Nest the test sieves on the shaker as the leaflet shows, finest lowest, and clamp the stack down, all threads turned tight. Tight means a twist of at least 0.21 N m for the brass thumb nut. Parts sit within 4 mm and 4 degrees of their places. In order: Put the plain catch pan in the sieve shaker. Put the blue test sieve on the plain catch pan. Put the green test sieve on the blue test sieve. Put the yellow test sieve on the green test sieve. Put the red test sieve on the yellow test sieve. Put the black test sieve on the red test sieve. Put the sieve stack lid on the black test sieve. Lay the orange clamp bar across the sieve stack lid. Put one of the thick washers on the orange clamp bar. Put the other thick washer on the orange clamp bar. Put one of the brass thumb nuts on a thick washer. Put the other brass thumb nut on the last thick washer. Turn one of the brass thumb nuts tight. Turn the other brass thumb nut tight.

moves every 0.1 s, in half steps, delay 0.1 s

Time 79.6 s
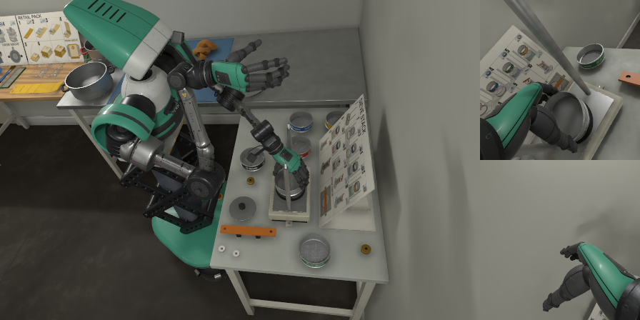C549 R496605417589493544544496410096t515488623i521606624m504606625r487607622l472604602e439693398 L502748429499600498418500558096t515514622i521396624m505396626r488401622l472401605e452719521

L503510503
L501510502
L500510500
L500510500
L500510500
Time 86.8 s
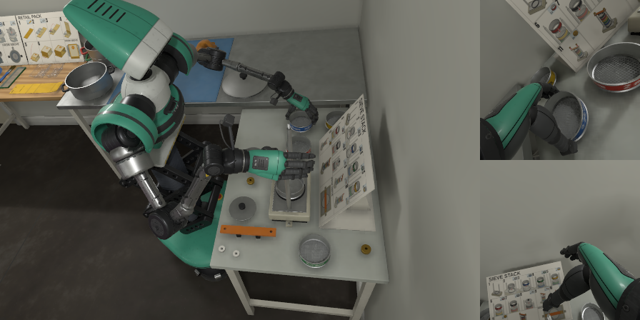C549 R505677393555564553580475446096t515488623i521606624m504606625r487607622l472604602e401717378 L524767523500600500408500538096t515513621i521392622m504391623r488389619l472394601e434711584

R517608464468482521500 Lt500496501i500502500m500501500r499505503l500503502
R518608466468484521500 Lt500502500i500499500m500499500r500499500l500500499
R518608466468484521500
R514590474476488517500 Lt500504499l500497498
R508546483486492508500 Lt500501499
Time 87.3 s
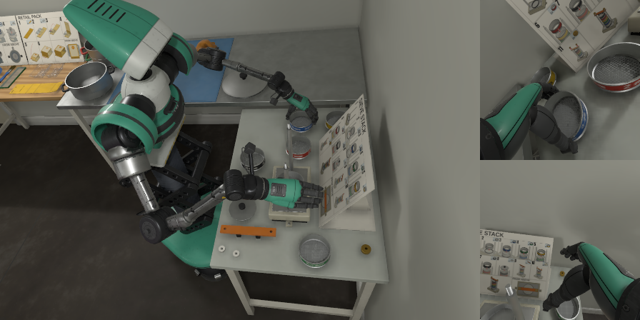C549 R509705384535585539591479466096t515488623i521606624m504606625r487607622l472604602e398715375 L524767523500600500408500538096t515517621i521390622m504389623r488389620l472394601e434711584

R501512496
hold
R500498500 Lt500499501i500502501m500503501r500502501l500503502
Lt500494503i500507503m500508502r500508502l500509506
R500500500 Lt500489504i500512504m500513502r500513502l500511507
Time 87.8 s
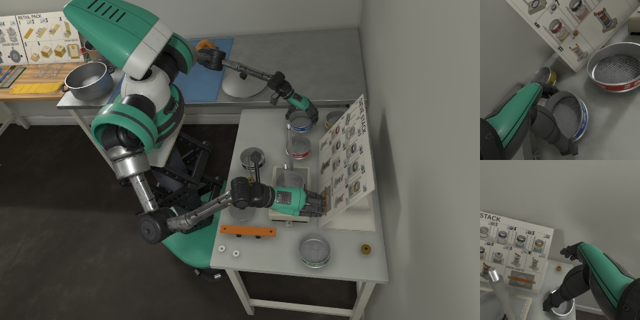C549 R509709382532587537593479468096t515488623i521606624m504606625r487607622l472604602e398715375 L524767523500600500408500538096t515517621i521391622m504390624r488389620l472392600e434711584

Lt500489503i500501500m500512501r500511501
Lt500492502i500502501m500499500r500501500l501500500
Lt500482504i499506502m501500500l500496498
Lt500473505i499514504m500504501
Lt500475504m500508501
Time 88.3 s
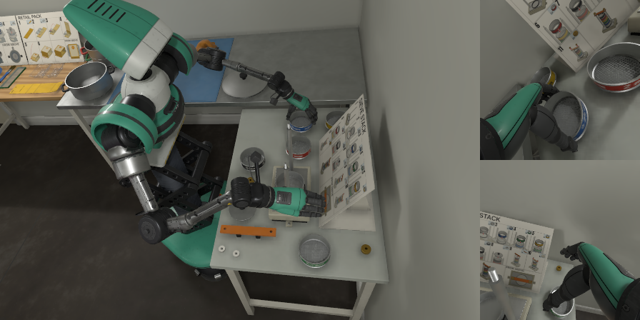C549 R509709383532587537593479468096t515488623i521606624m504606625r487607622l472604602e397715375 L523766523501600500408501538096t515512623i521392623m504393625r488397621l472399604e434711584

Lt500470505i499520505m500513501r500505501l500502501
Lt500471505l500504502
Lt500470505i499520505
hold
hold
